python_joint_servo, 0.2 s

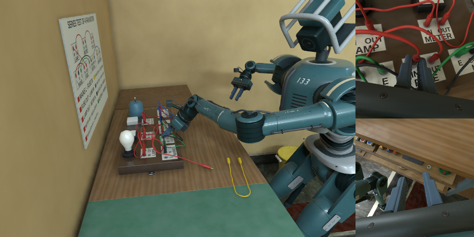R joints 101 142 -99 112 122 -74 -72, 190 -517 81, 57 41 -71, 59 -81 1, 28. L joints 82 -1 -89 69 46 -60 57, 609 -132 74, 64 -29 -71, -40 -92 1, 11. Torso joints 321. Base. Camera 641 956 595, -8 -92 -38, -99 10 -5
right.servo_j([1.768, 2.487, -1.732, 1.949, 2.137, -1.292, -1.255])
right.gripper.move(0.028)
left.servo_j([1.434, -0.020, -1.550, 1.206, 0.811, -1.044, 0.998])
left.gripper.move(0.011)
torso.move(0.321)
base.move(0.000, 0.000, 0.000)

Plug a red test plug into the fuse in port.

left.servo_j([1.432, -0.020, -1.551, 1.206, 0.808, -1.042, 0.999])
left.gripper.move(0.000)
